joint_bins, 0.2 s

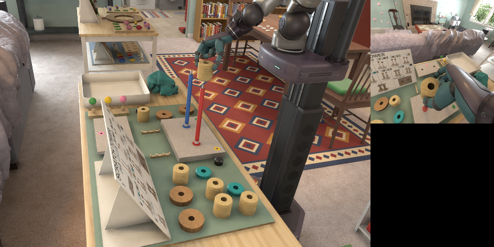R joints -81 27 -72 139 -24 -11 98, 452 71 384, 32 35 -88, 74 -67 0, 34, tips 15 13 124, 15 79 125, 6 45 63, -10 42 56, -22 42 51. Torso joints 859. Base. Camera 881 1063 773, -30 -81 -51, -95 31 8

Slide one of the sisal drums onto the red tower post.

130 130 130 128 128 126 130 49 127 128 128 128 128 128 128 128 128 128 128 128 128 128 128 128 128 128 128
